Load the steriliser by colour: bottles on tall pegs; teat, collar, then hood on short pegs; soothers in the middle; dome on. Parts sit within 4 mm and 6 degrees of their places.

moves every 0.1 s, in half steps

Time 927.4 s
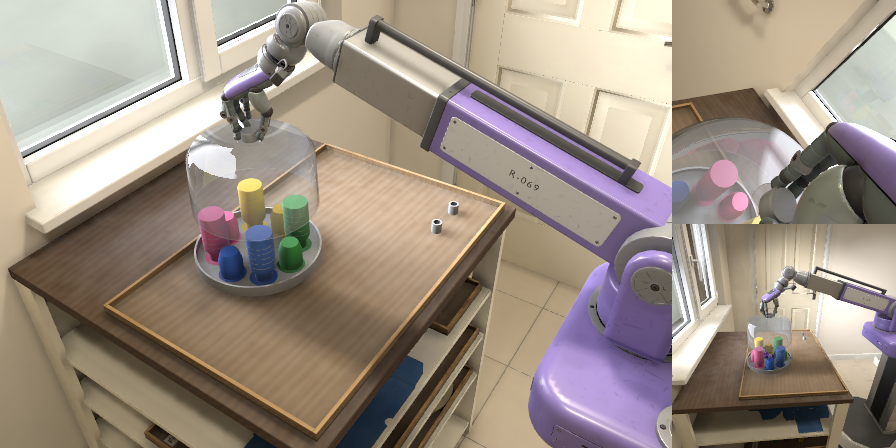C538 R459642504501600501403501524025t515526622i521565623m504567623r487560620l472561608e507598486

R491502492499498501500
hold
hold
hold
R503496500
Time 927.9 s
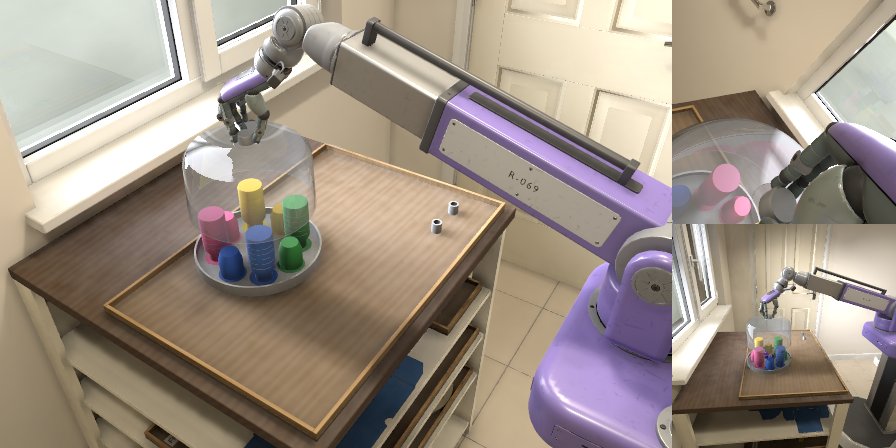C538 R458642503500600500403500523025t516526622i521565623m504567623r487560620l472561608e506598485

hold
R504496501
hold
hold
hold
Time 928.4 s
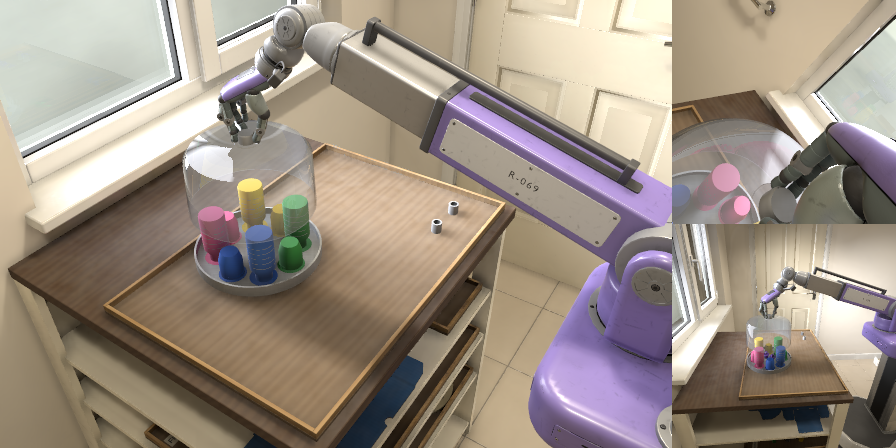C538 R458642503500600500403500523025t516526622i521565623m504567623r487560620l472561608e506598486

R503516500501500501500
R503536497503500503500
R504558496504500504500
R504564496504500504500
R506560497503500506500
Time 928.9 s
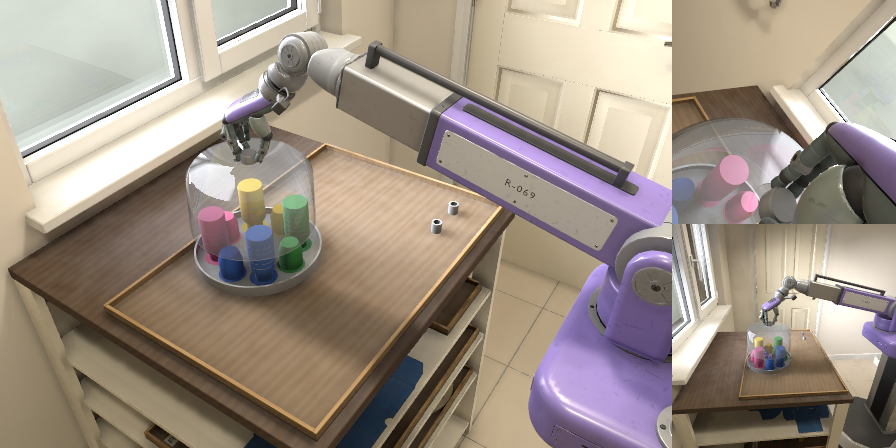C538 R458654503498600503403497523025t516526622i521565623m504567623r487560620l472561608e507607484

R504548498503500506500
R504544498
R504542498503500503500t502518495m500498500
R504536498
R504524498
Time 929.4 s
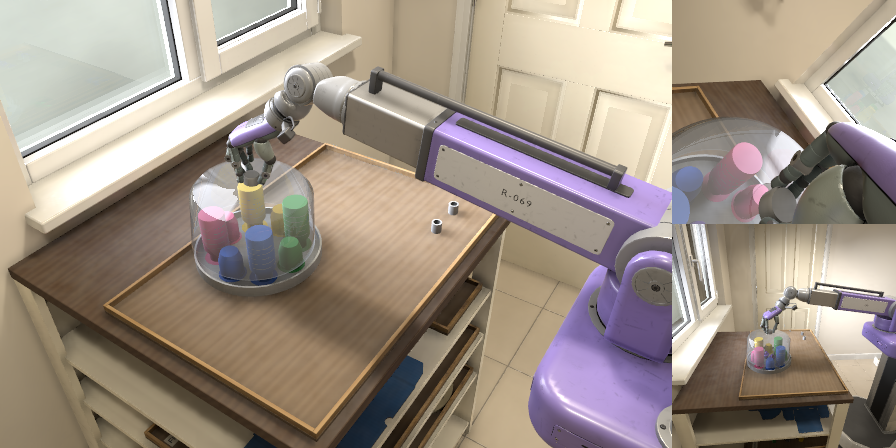C538 R458665503495600504403494523025t515527622i521565623m504567623r487560620l472561608e509618483

R503514500t502516495
R504508498t502515495i499489498
R506504497t502514496i499490498m501498499
R508502494m501499499
R513498493t501514496
